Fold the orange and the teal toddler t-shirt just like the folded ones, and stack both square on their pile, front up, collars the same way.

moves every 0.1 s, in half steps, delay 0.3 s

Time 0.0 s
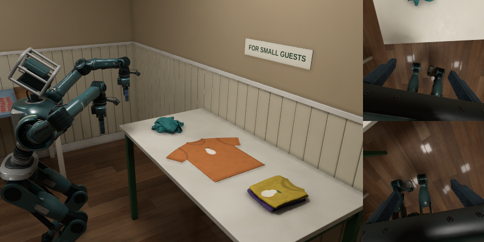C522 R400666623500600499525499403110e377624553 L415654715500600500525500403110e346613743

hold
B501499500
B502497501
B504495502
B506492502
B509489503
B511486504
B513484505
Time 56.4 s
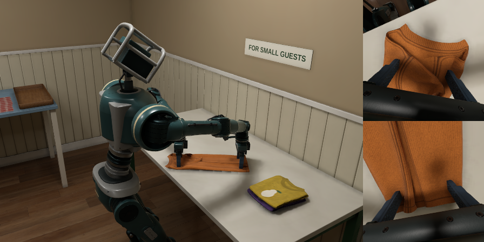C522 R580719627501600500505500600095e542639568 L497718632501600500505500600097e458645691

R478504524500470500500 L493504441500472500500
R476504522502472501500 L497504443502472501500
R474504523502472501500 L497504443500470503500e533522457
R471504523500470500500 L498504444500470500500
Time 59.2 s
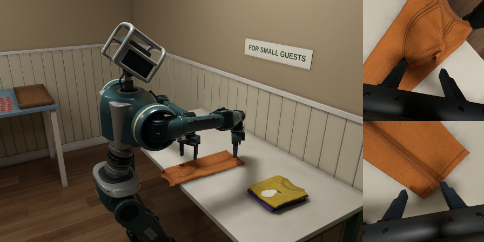C522 R573707630500600500516500599069e546630564 L511703618500600500413500549069e470651680

R510500490500536500497 L547498541500472500497
R506500495500532500500e500492500 L546500538500472500500e507488500
R506500499500530503497 L549500535498470499497
R503500502502526504500 L556502538497468498500
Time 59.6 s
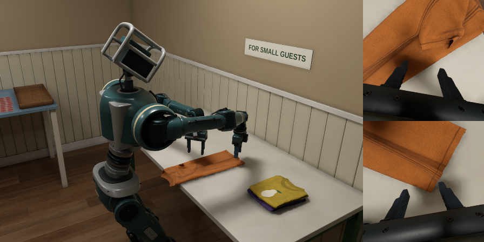C522 R576706627500600500542500591062e547629561 L521702627500600500404500530063e469650682

R502502501505522504497 L562504540497466498497
R503502502505522504500 L569506545494464498500
R503504502504522505497 L572508544494466498497
R502504504504520505500 L569510545494466498500
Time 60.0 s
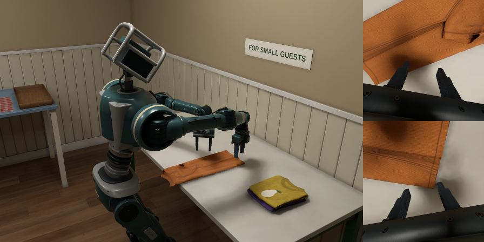C522 R578706626499600501560500580056e547628561 L530702635500600499400500510057e471648681

R503504502505520504497 L568512542495466496497
R503506502505522504500 L564516538495466496500
R503508502504522505500 L555520533497466498497
R502512501504520505500 L545524527497468498500
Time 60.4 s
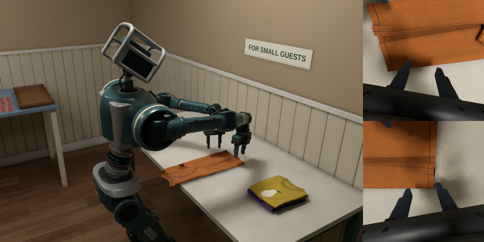C522 R578707626497600504573499569050e548629560 L545703645502600495401501483051e476648676

R499520502505516504500 L535528520497474498500
R500534500502510501500 L522540511497484498500
R502546501500504500497 L511548505
R499540502500500500497 L503540502
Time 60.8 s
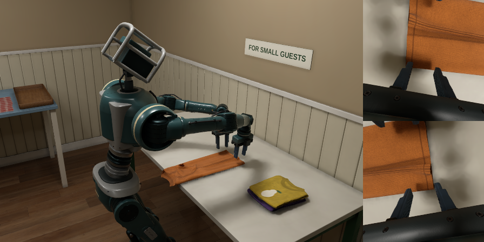C522 R579709627494599509584500554047e548631559 L559708653505599491410500456045e482647668

R500524500 L502524501
R500514500 L501514498
R500510500 L500510500
L499508502
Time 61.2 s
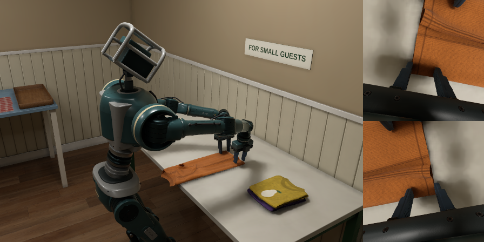C522 R579717627494599510586500551044e547636561 L562716655506599490414500449045e485650662

hold
hold
hold
R498492499 L499494502
R497482498 L497486500
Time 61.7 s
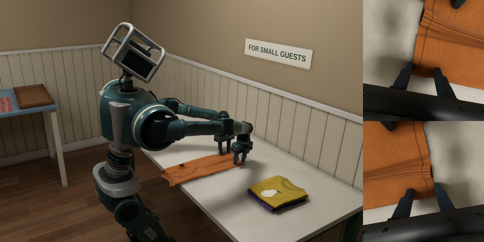C522 R579719627494599510586500551044e546638561 L563718655507599490414501449045e485651661

R494484495 L494486498
R491492496 L490492493
R492506497 L492504494
R497514498 L497514498
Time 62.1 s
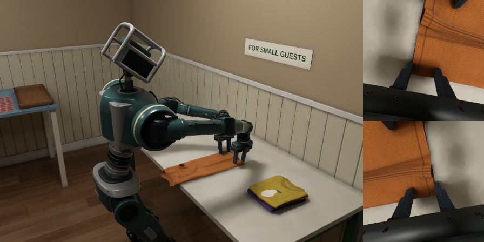C522 R578717627494599510586500551044e547636560 L562716655507599490414501449045e485650662

R498516499 L500516500
R500512500 L500512500
hold
R500502500500500500492 L498506499502500501490
